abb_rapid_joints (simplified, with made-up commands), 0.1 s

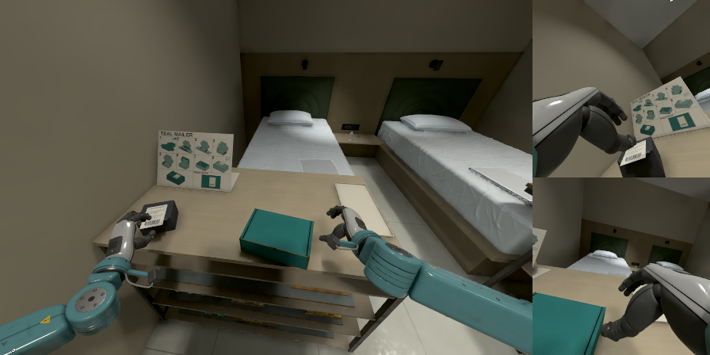R joints 50 48 -64 128 0 -72 108, 525 -149 177, 48 40 -78, 86 -41 31, 68, tips 15 6 124, 21 88 125, 4 88 125. L joints -2 67 -29 127 -49 -65 121, 485 383 175, 82 9 -57, -49 -40 -77, 31, tips 15 -24 125, 21 -69 125, 4 -70 126. Torso joints 316. Base. Head 4 34. Camera 154 7 590, 83 6 -56, 7 -100 0
T_ROB_R: MoveAbsJ [49.6,48.4,-63.9,127.9,0.0,-72.1,107.9], v10, fine, tool0;
T_ROB_R: g_MoveTo 67.6;
T_ROB_R: Set_thumb [14.9,5.7,124.4];
T_ROB_R: Set_index [20.7,88.3,125.4];
T_ROB_R: Set_middle [4.0,88.3,125.2];
T_ROB_L: MoveAbsJ [-1.8,67.2,-28.6,126.5,-48.7,-65.1,121.5], v10, fine, tool0;
T_ROB_L: g_MoveTo 30.9;
T_ROB_L: Set_thumb [15.4,-23.7,124.5];
T_ROB_L: Set_index [20.6,-69.2,125.4];
T_ROB_L: Set_middle [3.8,-70.2,125.5];
Set_torso [315.6];
Set_base [0.0,0.0,0.0];
Set_head [4.3,33.9];

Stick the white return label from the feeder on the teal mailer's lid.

T_ROB_R: MoveAbsJ [49.5,48.3,-64.0,127.8,-0.1,-72.0,107.9], v10, fine, tool0;
T_ROB_R: g_MoveTo 67.7;
T_ROB_R: Set_thumb [15.0,5.8,124.4];
T_ROB_R: Set_index [20.7,88.5,125.4];
T_ROB_R: Set_middle [4.1,88.4,125.2];
T_ROB_L: MoveAbsJ [-2.2,70.0,-30.7,124.0,-53.4,-67.2,119.8], v150, fine, tool0;
T_ROB_L: g_MoveTo 31.3;
T_ROB_L: Set_thumb [15.5,-23.5,124.5];
T_ROB_L: Set_index [20.6,-69.4,125.4];
T_ROB_L: Set_middle [3.9,-70.3,125.8];
Set_torso [316.5];
Set_base [0.1,-0.3,0.0];
Set_head [4.2,34.0];
